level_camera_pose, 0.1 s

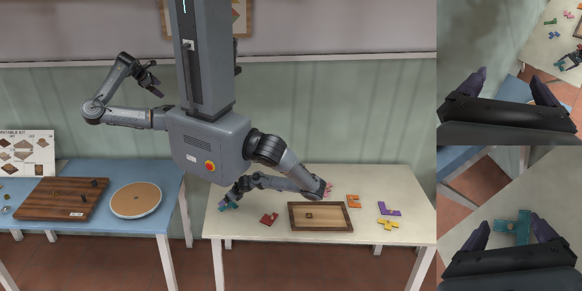R -35 1278 1409, -50 79 36, 58 0 81, 87. L -355 733 1683, 51 77 39, 26 29 -92, 94. Base. Camera 1333, -3 55 83, 100 6 0
R491820602450579536558500581087 L411683671551577539526529408094 B500500500

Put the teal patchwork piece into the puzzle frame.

R491824603450578536558500581047
